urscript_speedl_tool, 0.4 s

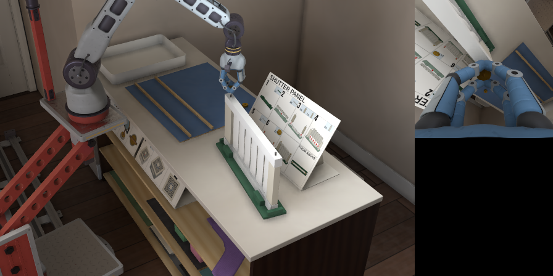R 89 1116 1881, 0 100 0, -96 0 26, 0, tips 19 -3 146, 18 4 146, -18 2 145, -18 -4 145. Base. Camera 1404, 0 58 81, 100 0 0

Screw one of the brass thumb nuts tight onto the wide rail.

speedl(in_tool([0.018, 0.001, 0.011, 0.00, 0.00, 0.00]), a=5)
rq_move(255)
set_thumb([0.000, -0.006, 0.004])
set_index([0.000, 0.009, 0.005])
set_middle([0.000, 0.007, 0.006])
set_ring([0.000, -0.008, 0.007])
set_base([0.000, 0.000, 0.000])
